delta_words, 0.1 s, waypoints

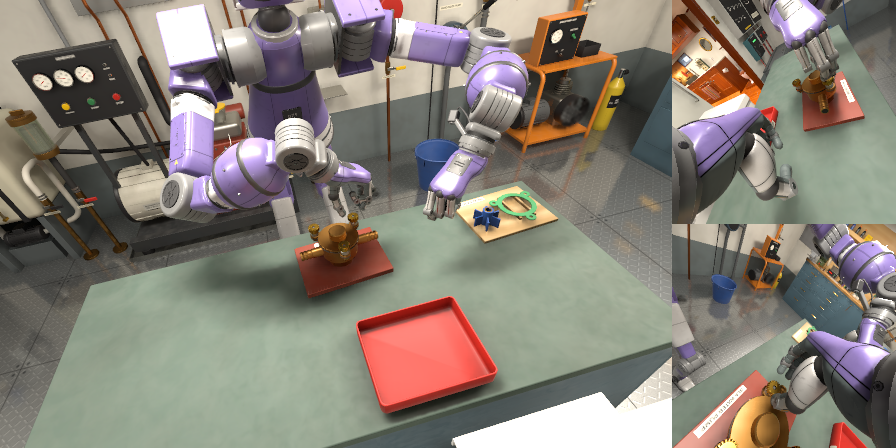R -22 469 583, -1 100 0, 85 1 52, 30, tips 15 24 125, 24 70 125, 6 69 125, -10 40 66. L 170 485 550, 0 100 0, 75 0 66, 16, tips 17 -25 106, 17 -68 107, 6 -44 75, -10 -40 66. Base. Camera 607, -8 66 75, 99 12 0

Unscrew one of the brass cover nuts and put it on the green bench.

R down 10 away 2 close 1t500500500i500500500m500499500r500500499 L right 0 ccw 1 open 1t500500500i500500500m501500500r500500501 B500500500
